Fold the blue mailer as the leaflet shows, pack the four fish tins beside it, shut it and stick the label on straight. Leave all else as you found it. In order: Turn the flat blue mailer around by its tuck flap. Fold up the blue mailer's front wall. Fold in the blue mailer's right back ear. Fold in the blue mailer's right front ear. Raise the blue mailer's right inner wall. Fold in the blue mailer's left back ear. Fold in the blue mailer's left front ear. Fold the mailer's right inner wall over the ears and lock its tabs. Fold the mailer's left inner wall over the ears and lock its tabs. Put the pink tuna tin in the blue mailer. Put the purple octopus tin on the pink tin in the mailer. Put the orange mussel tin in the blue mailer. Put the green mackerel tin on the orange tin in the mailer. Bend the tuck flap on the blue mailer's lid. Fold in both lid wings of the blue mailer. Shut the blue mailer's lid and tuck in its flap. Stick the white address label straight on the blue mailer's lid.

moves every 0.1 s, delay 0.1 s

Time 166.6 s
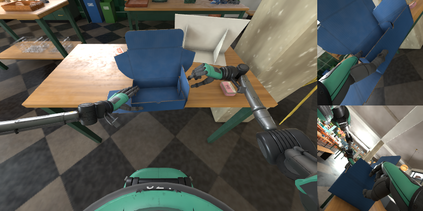C555 R535589347423564502437423490027t515517625i515575625m506543574r490540566l478539559e588582270 L460618330515595528456532416077t598439576i522351590m505342597r477356598l460379588e377545254 E500546

R478505499501502480500i500503501
R483504500501502479500i500505501
R489504501501501485500
hold
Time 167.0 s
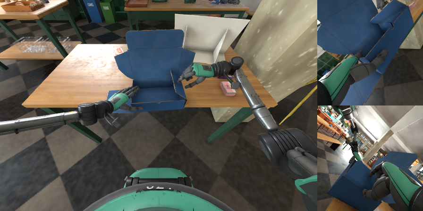C555 R528591346442581504419442491028t515517625i515576626m506543574r490540566l478539559e590580271 L460618330515595528456532416077t598439576i522351590m505342597r477356598l460379588e377546254 E500546

hold
R500501501i499503500
hold
R498503501500501495500
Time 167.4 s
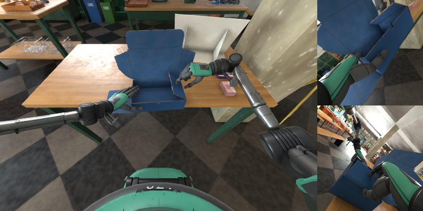C555 R527591346444583504417444491028t515517625i515577626m506543574r490540566l478539559e590580271 L460618330515595528456532416077t598439576i522351590m505342597r477356598l460379588e377546254 E500546

R494506502500501486500
R491508502500502479500i500501499
R491509502501502477500
R492510502501502477500e503486511
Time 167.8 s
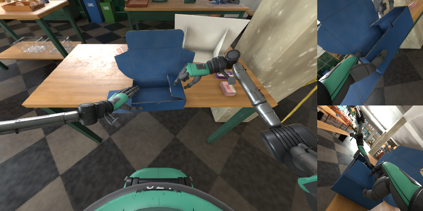C555 R526593347461592506408461492029t515517625i515579625m506543574r490540566l478539559e592576273 L460618330515595528456532416077t598439576i522351590m505342597r477356598l460379588e377546254 E500546

R493511502501502477500i500499500
R494513502501502476500i500498501
R495514502501502476500
R495515502501501477500i500498501
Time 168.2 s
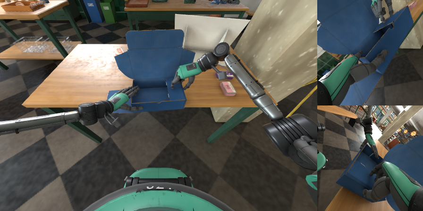C555 R525598347492599508400492494029t515517625i515578625m506543574r490540566l478539559e591571278 L460618330514595528456532416077t598439576i522351590m505342597r477356598l460379588e377546254 E500546

R495516502501501477500i500498500
R497513502501501481500
hold
R500503501500501497500
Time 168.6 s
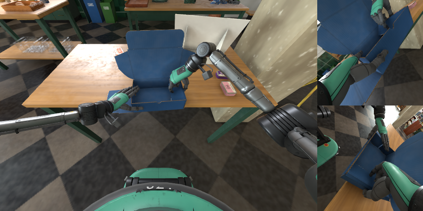C555 R524602347520598509402520496028t515517625i515577625m506543574r490540566l478539559e587569283 L461618330515595528455532416077t598439576i522351590m505342597r477357598l460379588e377545254 E500546

hold
hold
R502502502t500503500
R503502503500500499500t500505500
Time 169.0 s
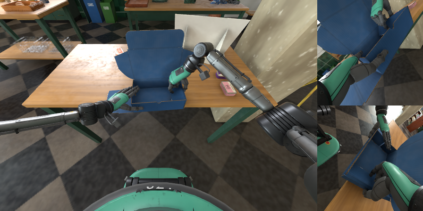C555 R524603347520597509402521497028t515517625i515577625m506543574r490540566l478539559e587569283 L460618330515595528455532416077t598439576i522351590m505342597r477357598l460379588e377545254 E500546

R504502503
R504502503500500499500t500505500
R504502504500500499500t500505500i500499500
R504502504i500499500
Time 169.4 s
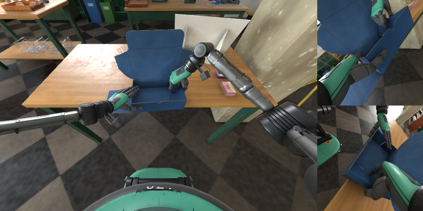C555 R525603347522597509402522497023t515522625i515578626m506543574r490540566l478539559e587568283 L461618330515595528456532416077t598439576i522351590m505342597r477357598l460379588e377546254 E500546

R504501504500500499500t500504500i500499500
R505501504t500504500i500499500
R505501504500500498500t500504500i500499500
R504502503t500504500i500499500
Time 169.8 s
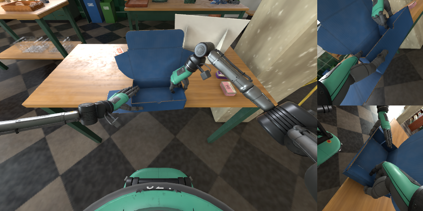C555 R527603348523597510403523497020t515527625i515581626m506543574r490540566l478539559e587568283 L461618330514595528456532416077t598439576i522351590m505342597r477357598l460379588e377546254 E500546

R503504503500500501500t500504500i500500499
R502507502499500504500t500504500i500500499
R502509502499500505500t500504500i500499500
R502510501500500505500t500504500i500500501m500500501
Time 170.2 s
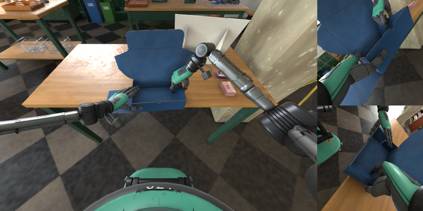C555 R527604349520597509402521496016t516532625i515582625m506544573r490540566l478539559e588569282 L461618330514595528456532416077t598439576i522351590m505342597r477357598l460379588e377546254 E500546

R502509501t500507497i500491500
Rt500509497i500490500m500500501r500500498l501500499
Rt501511496i501489499m500499500r500500497l501500498
Rt501513496i501491499m500499500l500500497
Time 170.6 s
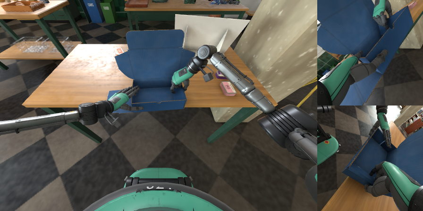C555 R527605349517598510402518496014t515532624i515577625m506544570r490540565l479539559e589569281 L461618330514595528456532416077t598439576i522351590m505342597r477357598l460379588e377546254 E500546

Rt501515496i501492499m500499500r500500498
Rt502517495i501493499m500499500
Rt502518495i501493499m500499499r500501499
Rt502518494i501493499r500501499l501501499
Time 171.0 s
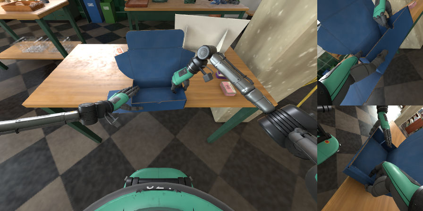C555 R528605349518598510402518496010t515533624i516572625m506545570r490540563l478539556e588569281 L461618330514595528456532416077t598439576i522351590m505342597r477357598l460379588e377546254 E500546

Rt502519493i500493498r500501499
Rt502520493i500493498r500500499
Rt503521492i501493498r500500499l500500499
Rt503522492i501493499r500500499
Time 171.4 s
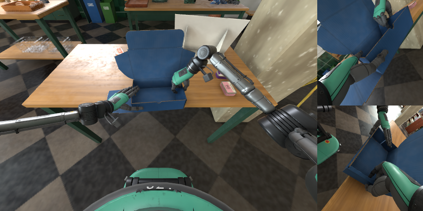C555 R528605349518598510402519496008t515534624i516568624m506546569r490541562l479540556e588569281 L461618330514595528456532416077t598439576i522351590m505342597r477357598l460379588e377546254 E500546

Rt503523491i501493499
Rt503524490i500493498m500499499r500500499
Rt504525490i501492498
Rt504526489l500500499
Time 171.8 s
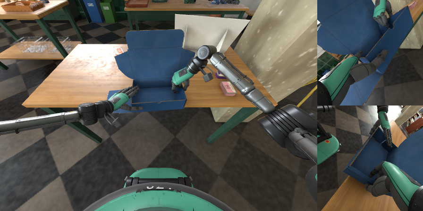C555 R528606349519598510402519496006t515535624i516565623m506547569r490541560l478540555e588569281 L460618330514595528456532416077t598439576i522351590m505342597r477357598l460379588e377546254 E500546

Rt504527489i501492498r500501499
Rt504528488i500492498
Rt505529487i501492497m500498499
Rt505530486i501491497r500500499
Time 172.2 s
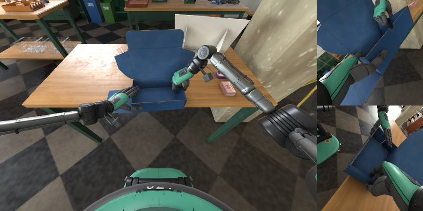C555 R528606349519598510402519496004t515536624i516563623m506547569r490542559l478540554e588569281 L460618330514595528456532416077t598439576i522351590m505342597r477357598l460379588e377546254 E500546

Rt505530485m500499499l501501499
Rt505531485i501491498
Rt506531484i501491497
Rt506532484i501491497
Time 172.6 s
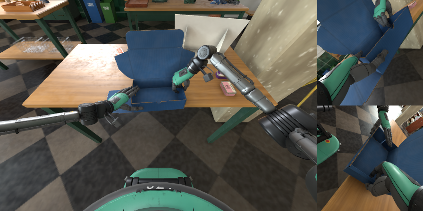C555 R528606349519598510402519496002t515537623i517560622m506549569r490542559l479541553e588569281 L460618330514595528456532416077t598439576i522351590m505342597r477357598l460379588e377546254 E500546

R498505501t504522491i501494498m500499500
R497508501t501505499i500499500m500500501
R497511501498500503500t500499500i500501500
R497513501t500499500i500502500
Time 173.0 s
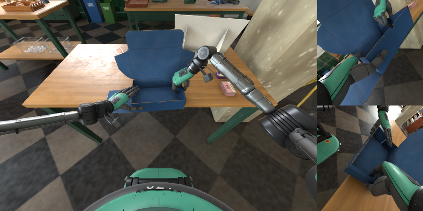C555 R528606349518598510402519496004t515536624i517560623m506549569r490542558l479541553e588569281 L460618330514595528456532416077t598439576i522351590m505342597r477357598l460379588e377546254 E500546

R498513500t500500499i500503500
R498515500499500502500t500500499i500503500
R499515500t500495499i499507501m500499501r500500504l500500502
R500514500t500491500i499508502m500499500r500499506l500499504
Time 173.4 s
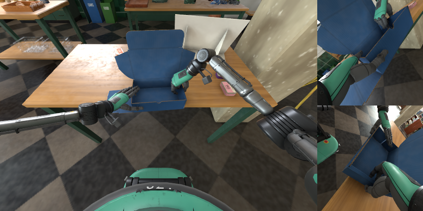C555 R527609349516598511401516496013t515528624i517564623m506549570r490543554l479541553e588571281 L461618330514595528456532416077t598439576i522351590m505342597r477357598l460379588e377546255 E500546

Rt500492500m500496502r500498512
Rt501493500i499503501m500498501r500498511l500500503
Rt500498500i499501501r499499508l500500502
Rt500502500i499503501m500498503r500499507l501499503
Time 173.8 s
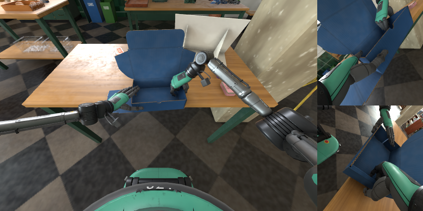C555 R527611349516598510401517496023t515520624i516571625m506546571r490542565l478540557e588571280 L461618330514595528456532416077t598438576i522351590m505342597r477357598l460379588e377545254 E500546

Rt500505501i500498501r500498502
R502502502i500496500r500498500
Rt500504500i500495500
Rt500505500i500494500r500499499
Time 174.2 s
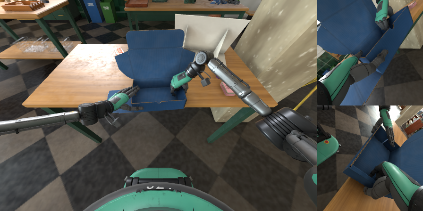C555 R527611349516598510401517496016t515525625i516568625m506544574r490541567l479539560e588571280 L461618330514595528456532416077t598438576i522351590m505342597r477357598l460379588e377546254 E500546

Rt500505500i500495500
Rt500505500i500495500
Rt500499500i500494500
Ri500495500
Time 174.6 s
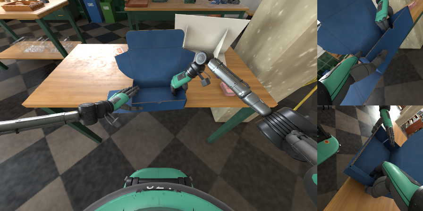C555 R527611349516598510402517495010t515527625i516562626m506544574r490542567l479539560e588571280 L461618330514595528456532416077t598438576i522351590m505342597r477357598l460379588e377546254 E500546

Ri501494500
Ri501494500
Rt500504499i500495499
Rt502521494i503482492m500500498r500499498l500500499
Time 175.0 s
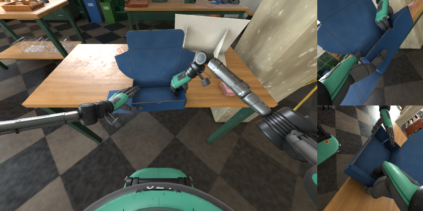C555 R527611349516598510402517495009t515526625i516557626m506544574r490542566l479539560e588571280 L461618330514595528456532416077t598438576i522351590m505342597r477357598l460379588e377546254 E500546

Rt504536486i507469482m500500497r500500497l500500497
Rt505543478i508464475m500500497r500500497
Ri506471480m500500497r500500497l501500497
Rt506542478i507471480m500500497r500500497l501501497
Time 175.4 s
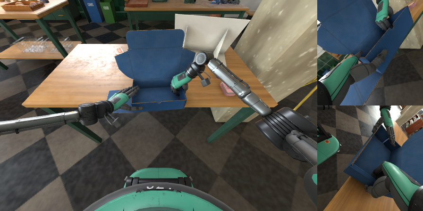C555 R527611349517598509402517495000t515531624i517549623m506544571r490543564l479540557e588571280 L461618330515595528455532416077t598438576i522351590m505342597r477357598l460379588e377546254 E500546

Rm500500497
Rm500500497r500500497
Rm500500497l500500498
hold
Rm500500497r500500497l500500498
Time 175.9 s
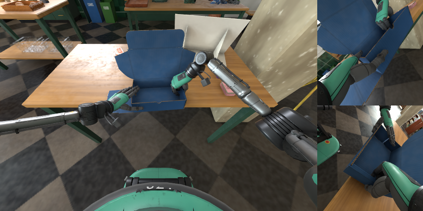C555 R527611349517598509402517495000t515531624i517549623m506544567r490544562l479541555e588571280 L461618330515595528455532416077t598438576i522351589m505342597r477356598l460379588e377546254 E500546

hold
hold
Ri507471481m500500497r500500498l500500498
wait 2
R501500508 L498509509497499501500
R501500514500500502500 L499509517497498501500
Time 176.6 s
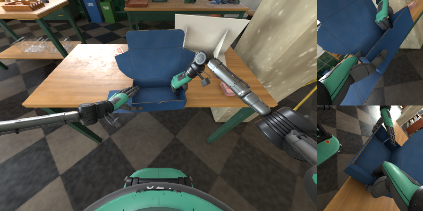C555 R527611349517598509402518495001t515531624i517549623m506545564r489545560l478542554e587571281 L461618331515595528455532416077t598438576i522351589m505342597r477356598l460379588e377546255 E500546

R500500518r500500498l500500498 L499509523
R499500518 L498509522
R498500517t506542477i506472481 L497509516
R498500516501500502500
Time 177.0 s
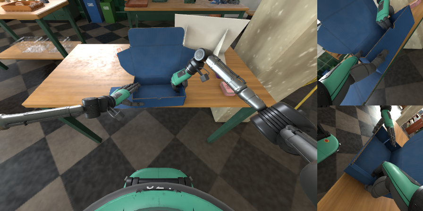C555 R527611356517598508402517495001t516531624i517548623m506545564r489545559l478542552e583569285 L461618338515595528455532416078t599439576i522351589m505342597r478356598l460379588e379546259 E500546

R499500511
hold
Ri506473482r500499499l500500499
hold
hold
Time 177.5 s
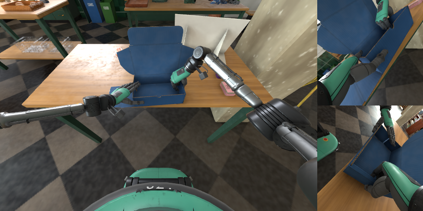C555 R527611358517598509402518494001t516531624i517548623m506545564r490545559l478543552e581568286 L461618339514595528456532416077t598438576i522351589m505342597r478357599l460379588e380546259 E500546

Rm500500508r500500507l502500506
Rm500501509r500500508
Rt506542477m500501509r499500508l500499507
Rm500502509r499501509l499500507 L498509500497499501500
Ri506471481m499503510r499502509l500500508
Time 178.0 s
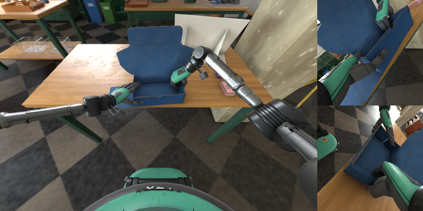C555 R527611358515598510401516495001t515532624i517549623m506546575r489545569l479542560e581569286 L460618339514595528457532416077t598438576i522351589m505342597r478357599l460379588e379546259 E500546

Rm499504510r499503509l500501508
Rm499505510r499504509l500502508
R499502501499500500500m500506510r500505509
Rm500507509r500506509l500502508
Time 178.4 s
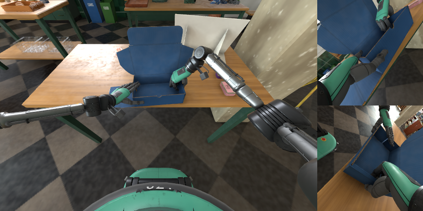C555 R527611358515598511401515495003t516532624i518550624m505551588r488550581l479543563e582569285 L460618339514595528457531415077t598438576i522351589m505342597r478357598l460379588e379546259 E500546

Rt506540478m500508509r500507509l500502508
Ri506470480m500509509r499508508
hold
hold
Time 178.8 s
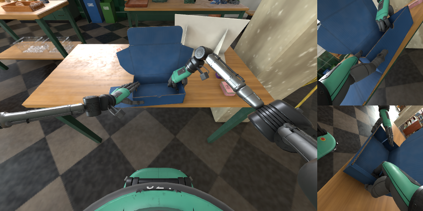C555 R527611359514598511401515495008t516533624i517550624m505561599r487558592l479544563e582569285 L460618339514595528457531415077t598438576i522351589m505342597r478357598l460379588e379546259 E500546

R500502500
R502501500497500500500
R503500500
R504499500
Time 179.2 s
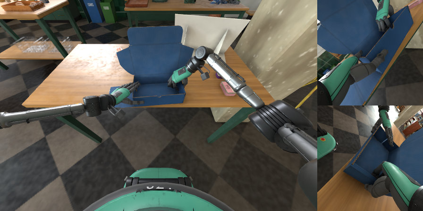C555 R528611358513599511401514495008t516533623i517551624m505562599r487559592l478545563e582569285 L461618338514595528457531415077t598438576i522351589m505342597r478357598l460379588e380546259 E500546

R504499500498501500500
hold
R503501501498501500500
hold
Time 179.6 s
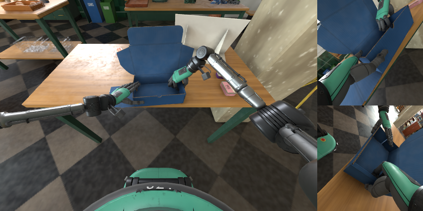C555 R528610358513598511401514495008t516534623i517551624m505562599r487559592l478545564e583569285 L461618338514595528457531415077t598438576i522351589m505342597r478357598l460379588e380546259 E500546

hold
Lt510512492i500500499m499500500r500500499
Lt508509493m499500500r500500499
L499509500t509510492m501500500r499500500
Lt510514490i500500501m501500500r500500501
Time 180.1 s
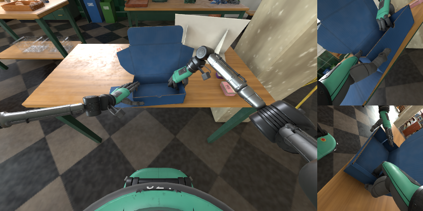C555 R528610358513598511401514495008t516534623i517551624m505562599r487559592l478545564e583569284 L460618339514595528457531415086t606447569i522350588m505342597r478357598l460379588e380546259 E500546

Lt509514489
Lt508513487
Lt506515491m499500500
Lt505516493i500501502
